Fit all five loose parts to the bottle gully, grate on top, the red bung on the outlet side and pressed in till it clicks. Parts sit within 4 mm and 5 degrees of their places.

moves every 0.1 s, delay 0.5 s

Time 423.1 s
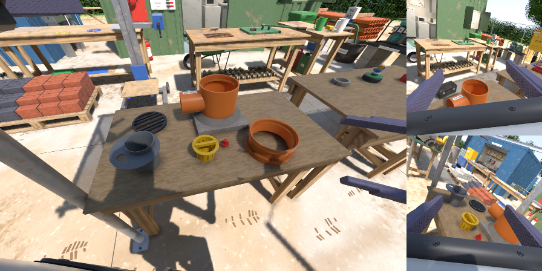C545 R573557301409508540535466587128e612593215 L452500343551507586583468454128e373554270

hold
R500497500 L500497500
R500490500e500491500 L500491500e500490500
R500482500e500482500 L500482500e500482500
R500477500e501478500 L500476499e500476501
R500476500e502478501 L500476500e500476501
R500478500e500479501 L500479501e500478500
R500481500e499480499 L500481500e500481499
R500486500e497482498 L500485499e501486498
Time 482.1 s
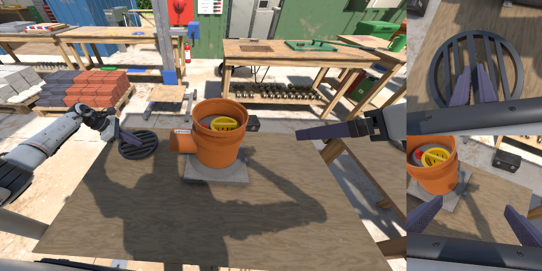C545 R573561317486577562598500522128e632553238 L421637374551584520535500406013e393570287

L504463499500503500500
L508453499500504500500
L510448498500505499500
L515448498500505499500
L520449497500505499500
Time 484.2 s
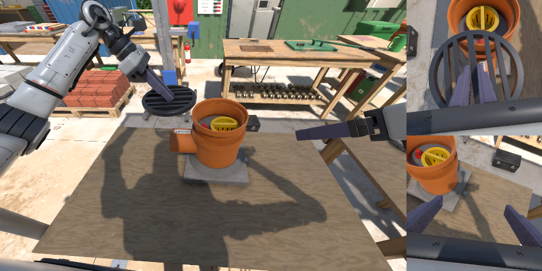C545 R573561317486577562598500522128e631553239 L480567366555584503507500400013e412547306

L538516496500503499500
L526518497500502499500
L514514498
L506509499
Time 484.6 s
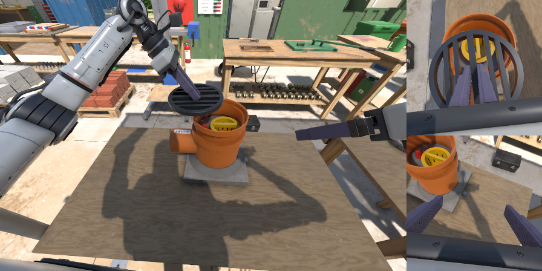C545 R573561317486577562598500522128e631553239 L504568363555583500500500400013e426546310

L501504500500501500500
L500501500
hold
hold
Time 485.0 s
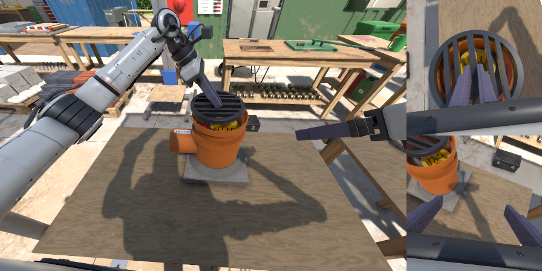C545 R573561317486577562598500522128e631553239 L516575362555583498496500400013e434548311

hold
L500500499501499500500
L500502498
L499504498
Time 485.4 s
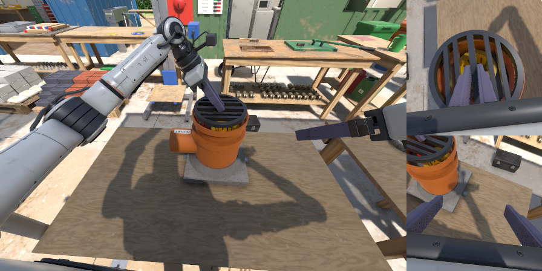C545 R573561317486577562598500522128e631553239 L517576362555583497495500400013e434549311

L499504500
L500504500
L500504500
L500504500
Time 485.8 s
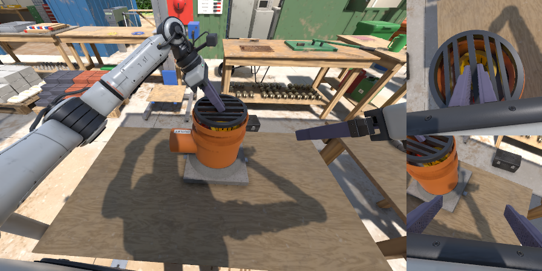C545 R573561317486577562598500522128e631553239 L517577361555583499496501400013e433550311

L500504500
L500504500
L500504500
L500504500
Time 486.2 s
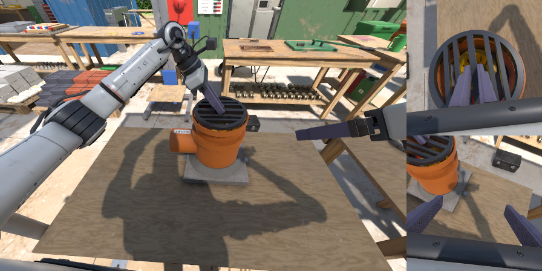C545 R573561317486577562598500522128e631553239 L517579361555583499496501400013e433551311

L500504500
L500504500
L499503499
L499502499
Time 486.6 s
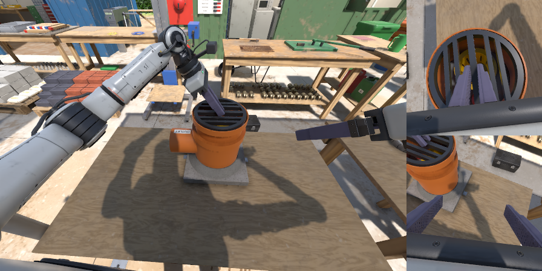C545 R573561317486577562598500522128e631553239 L517581361555583499496501400013e433552310

L500502500
hold
hold
L500500500
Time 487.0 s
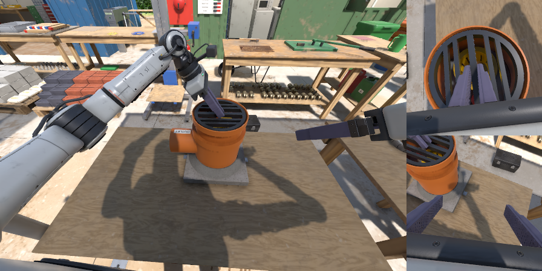C545 R573561317486577562598500522128e631553239 L517583361555583498496500400013e433553310

hold
hold
hold
L500499500
hold
hold
hold
L500500500500500500510
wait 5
L500499500
L500497500
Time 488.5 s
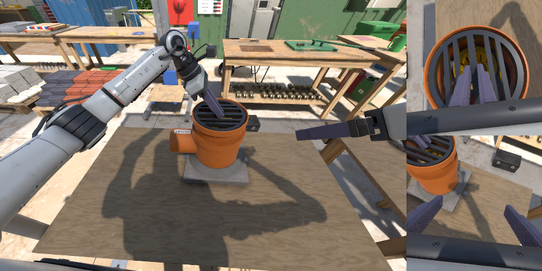C545 R573561317486577562598500522128e631553239 L517583361555583498496501400013e432553310

L500493500
L499484499
L495474498500500500540
L487468496500500500540
L478466493500500500540
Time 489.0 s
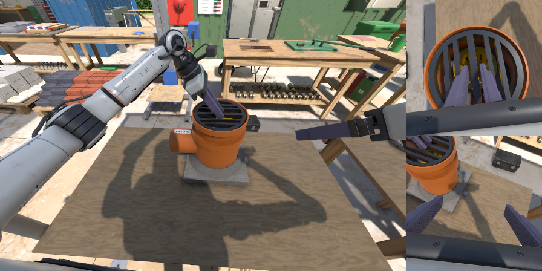C545 R573561317486577562598500522128e631553239 L517582361555583498496501400023e433552310

L467470489500500500540
L461475486500501500540
L461483486500500500540
L466490488499500500540
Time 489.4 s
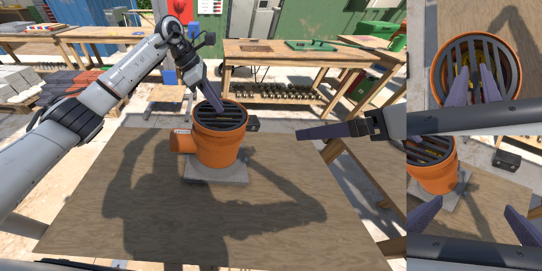C545 R573561317486577562598500522128e631553239 L514572360555583499496501400023e431547311

L476496491499501500540
L486499495499501500540
L494501498500500500523
hold
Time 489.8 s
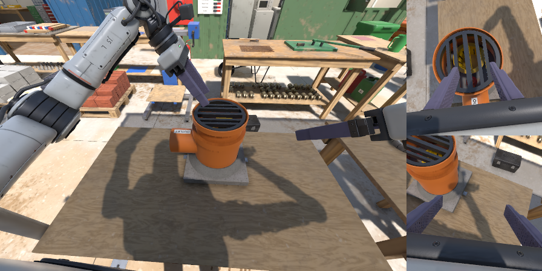C545 R573561317486577562598500522128e632553239 L497560354555583500497502400076e418545309

L500500500
hold
hold
hold
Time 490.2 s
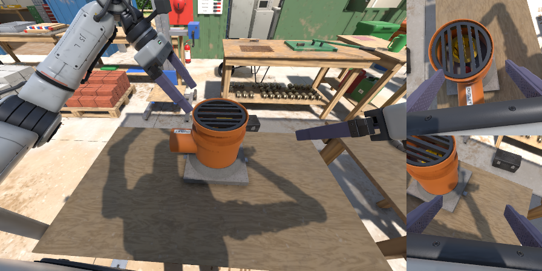C545 R573561317486577562598500522128e631553239 L491559352555583499496501400128e412546307

hold
hold
hold
hold
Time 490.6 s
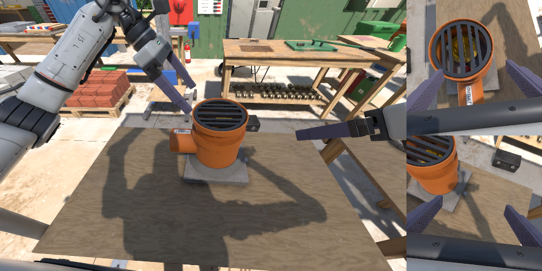C545 R573561317486577562598500522128e631553239 L491559352555583499496501400128e412546307

hold
hold
hold
hold
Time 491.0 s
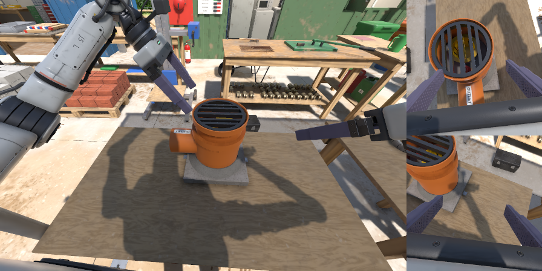C545 R573561317486577562598500522128e631553239 L491559352555583499496501400128e412546307

done
